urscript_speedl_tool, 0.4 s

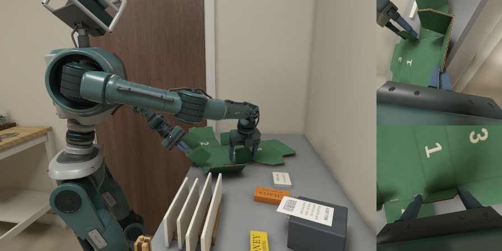R 206 397 958, -3 95 30, 99 -1 15, 85. L -11 403 1033, 71 63 -31, -69 72 -11, 3. Base. Camera 434, -1 26 97, 100 4 0

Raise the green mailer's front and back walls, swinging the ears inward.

speedl(in_tool([0.012, -0.064, -0.069, -0.02, -0.14, 0.06]), a=5) # right
rq_move(60) # right
speedl(in_tool([-0.006, -0.048, 0.011, -1.08, 0.00, -0.52]), a=5) # left
rq_move(254) # left
set_base([0.000, 0.000, 0.000])
